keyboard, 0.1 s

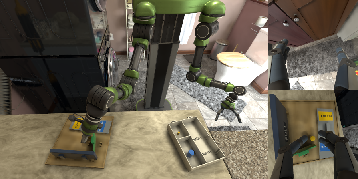R -226 564 296, -45 87 20, 9 -18 98, 29, tips 0 -24 146, 12 22 147, -12 23 147. L 713 861 543, 8 79 -61, -90 32 29, 126, tips 0 75 145, 12 -74 147, -12 -74 147. Camera 1643, 0 70 71, 100 0 0

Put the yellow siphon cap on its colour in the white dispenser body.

R> f4
